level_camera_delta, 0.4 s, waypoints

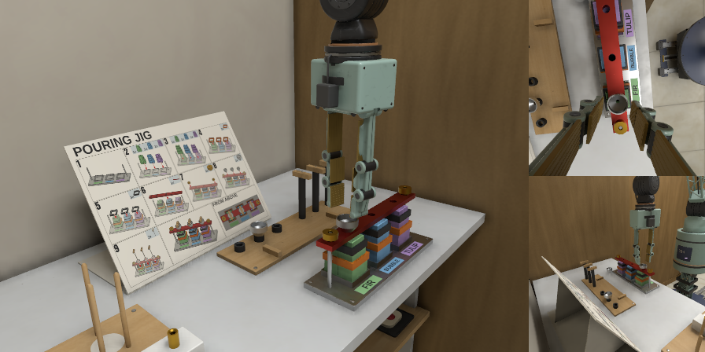R 138 286 697, 0 100 0, 52 0 -85, 49. Camera 456, -1 32 95, 100 3 0

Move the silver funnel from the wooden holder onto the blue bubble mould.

R461494537
